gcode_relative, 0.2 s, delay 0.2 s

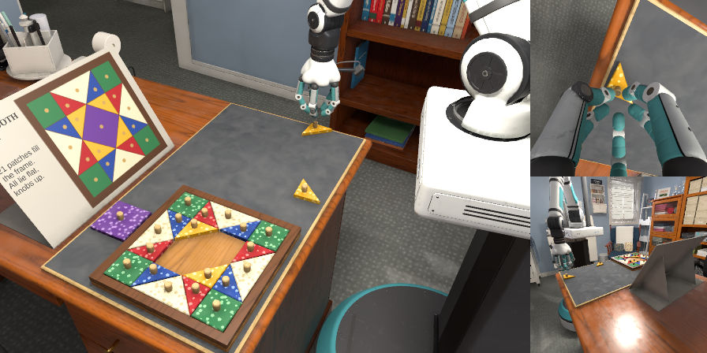R 419 -284 86, 0 1 -100, 64 77 0, 28, tips 0 -22 146, 21 -7 146, 13 18 146, -13 18 146, -21 -6 146. Base. Camera 241 770 704, 23 -74 -63, -95 -30 1

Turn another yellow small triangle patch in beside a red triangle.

G91 G1 X0.0 Y0.0 Z0.0 A0.0 B0.0 C0.0 S28.1
